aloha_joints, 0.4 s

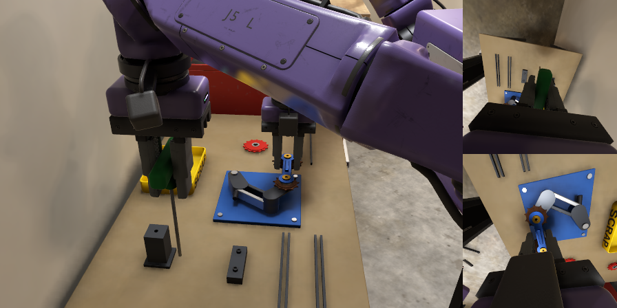R joints 148 21 43 127 -31 -61 4, 361 -85 80, -1 0 -100, 98 -18 -1, 26. L joints 119 38 78 82 -25 -124 -13, 543 192 232, 0 0 -100, 98 -18 0, 21. Torso joints 690. Base. Camera 479 593 506, -2 -86 -51, -100 4 -3
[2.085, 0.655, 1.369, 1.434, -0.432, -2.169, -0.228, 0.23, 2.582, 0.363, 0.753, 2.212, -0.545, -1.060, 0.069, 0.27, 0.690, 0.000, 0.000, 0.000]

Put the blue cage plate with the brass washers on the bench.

[2.085, 0.655, 1.369, 1.434, -0.431, -2.169, -0.227, 0.00, 2.583, 0.366, 0.750, 2.219, -0.558, -1.046, 0.069, 0.00, 0.690, 0.000, 0.000, 0.000]
